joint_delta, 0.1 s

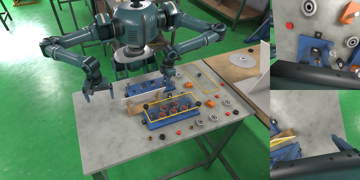R joints 102 70 -96 108 -84 93 -132, 421 -342 993, 0 2 -100, -17 -98 -2, 110. L joints 90 31 -100 122 -96 82 2, 338 76 899, 0 1 -100, 100 0 0, 31. Torso joints 384. Base. Camera 1042 -352 1656, -66 21 -72, 33 94 -3

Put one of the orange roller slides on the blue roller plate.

L502500502501503502500507 B500500500
